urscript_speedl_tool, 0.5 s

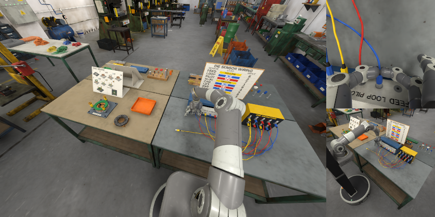R 320 836 681, 17 98 -3, -94 17 30, 0, tips 0 -14 158, 30 95 176, 0 9 160, -30 95 176. Base. Camera 889, 0 74 67, 100 0 0

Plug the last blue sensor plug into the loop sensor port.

speedl(in_tool([0.017, -0.001, -0.001, 0.00, 0.00, 0.00]), a=5)
rq_move(255)
set_thumb([0.000, -0.010, 0.006])
set_index([0.000, 0.029, -0.016])
set_middle([0.000, 0.018, 0.012])
set_ring([0.000, 0.032, -0.017])
set_base([0.000, 0.000, 0.000])
